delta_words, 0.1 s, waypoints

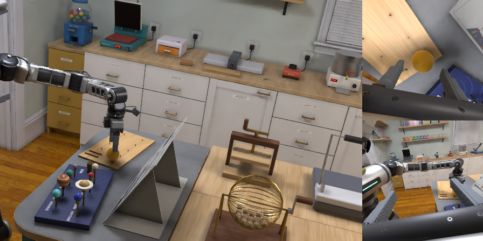R -520 568 1357, 29 7 95, 95 -13 -28, 110. L -158 851 1683, 0 100 0, 27 0 -96, 74. Camera 1826, 5 39 92, 99 -13 0

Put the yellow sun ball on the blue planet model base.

R right 0 L down 34 near 1
